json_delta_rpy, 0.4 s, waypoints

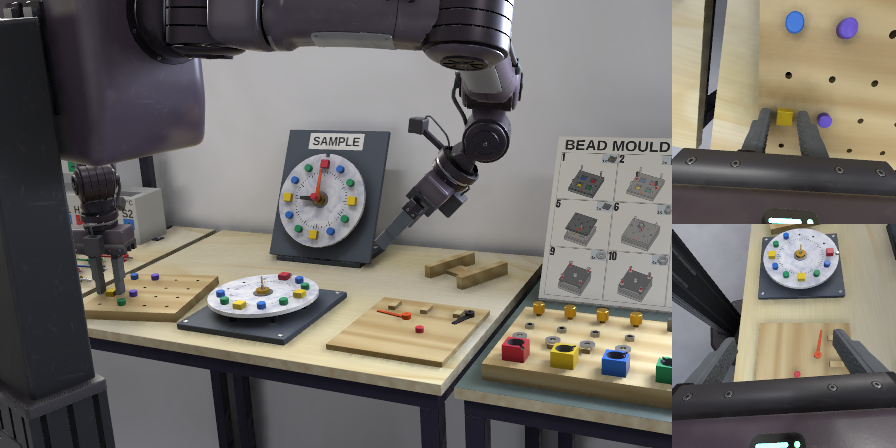R 410 -188 189, -28 64 -72, 92 40 0, 110. L 195 374 35, 0 0 -100, 53 -85 0, 30. Base. Camera -530 -1083 571, 65 71 -27, 73 -68 -7

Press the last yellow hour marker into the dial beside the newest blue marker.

{"right": {"position": {"x": 0.3, "y": -0.7, "z": -0.2}}, "left": {"position": {"x": 0.2, "y": 0.1, "z": -0.2}, "rotation": {"roll": -0.2, "pitch": 0.3, "yaw": -0.7}, "grip": 0.00}, "base": {"forward": 1.1, "left": -0.2, "turn_left": 0.0}}
